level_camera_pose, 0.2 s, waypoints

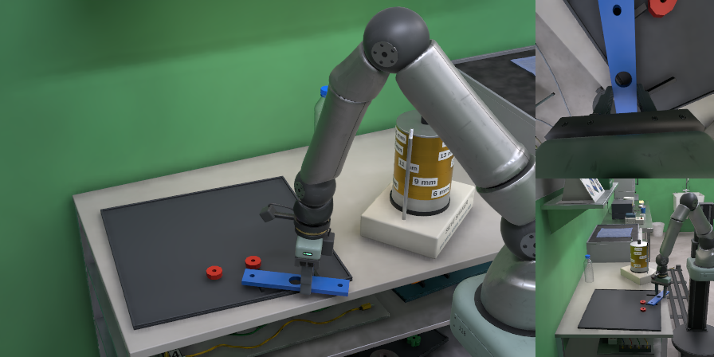R 62 1003 1281, -6 100 1, 15 0 99, 41. Camera 1761, -1 51 86, 100 2 0
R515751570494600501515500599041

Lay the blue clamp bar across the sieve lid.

R516744571494600501514500599001
